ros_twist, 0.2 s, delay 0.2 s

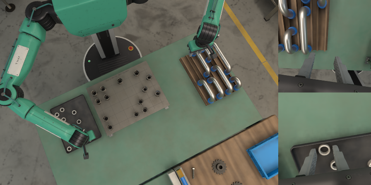R 672 -259 881, -1 -1 -100, 14 -99 1, 35. L 435 442 1077, 0 0 -100, 0 -100 0, 42. Base. Camera 784 20 2081, -23 7 -97, 32 95 -1

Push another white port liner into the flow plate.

right_twist: {linear: {x: 0.000, y: 0.000, z: 0.000}, angular: {x: 0.00, y: 0.01, z: 0.00}}
right_gripper: {position: 0.023}
left_twist: {linear: {x: 0.000, y: 0.000, z: 0.000}, angular: {x: 0.00, y: 0.00, z: 0.00}}
left_gripper: {position: 0.042}
cmd_vel: {linear: {x: 0.000, y: 0.000}, angular: {z: 0.00}}
